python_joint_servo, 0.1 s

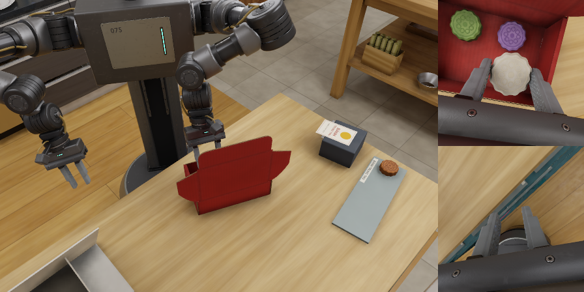R joints 112 41 -115 124 -57 -10 -11, 515 -212 111, 33 21 -92, 5 -98 -21, 30. L joints 114 19 -117 124 -70 -13 21, 510 167 107, 39 6 -92, 16 -99 0, 52. Torso joints 658. Base. Camera 1230 106 938, -68 9 -73, 16 99 -3
right.servo_j([1.947, 0.715, -2.011, 2.163, -0.989, -0.170, -0.185])
right.gripper.move(0.030)
left.servo_j([1.987, 0.324, -2.048, 2.163, -1.227, -0.234, 0.372])
left.gripper.move(0.052)
torso.move(0.658)
base.move(0.000, 0.000, 0.000)

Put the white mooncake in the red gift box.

right.servo_j([1.947, 0.714, -2.011, 2.162, -0.989, -0.170, -0.185])
left.servo_j([1.906, 0.312, -2.079, 2.142, -1.213, -0.320, 0.367])
left.gripper.move(0.049)
